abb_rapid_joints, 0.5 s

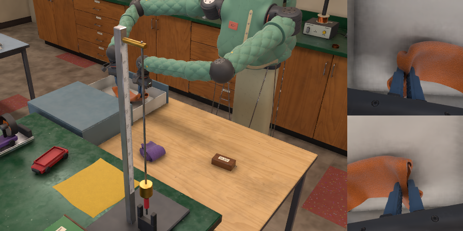R joints 52 79 -71 110 84 -70 27, 625 -521 74, -1 15 -99, 3 -99 -15, 13. L joints 77 -3 -100 88 76 -72 95, 617 -349 72, 0 -15 -99, 3 -99 15, 7. Torso joints 754. Base. Camera 1967 1014 1065, -66 -55 -51, -64 76 2
T_ROB_R: MoveAbsJ [52.0,78.7,-71.3,109.6,84.3,-70.5,27.5], vmax, fine, tool0;
T_ROB_R: g_MoveTo 12.6;
T_ROB_L: MoveAbsJ [76.9,-2.7,-99.9,87.7,76.0,-71.6,94.5], vmax, fine, tool0;
T_ROB_L: g_MoveTo 7.4;
Set_torso [754.3];
Set_base [0.0,0.0,0.0];

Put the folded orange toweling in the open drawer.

T_ROB_R: MoveAbsJ [49.6,77.2,-72.5,107.4,82.3,-67.2,26.9], vmax, fine, tool0;
T_ROB_R: g_MoveTo 6.3;
T_ROB_L: MoveAbsJ [74.3,-3.3,-101.5,85.2,73.7,-69.4,93.6], vmax, fine, tool0;
T_ROB_L: g_MoveTo 4.6;
Set_torso [756.0];
Set_base [0.0,-0.1,0.0];
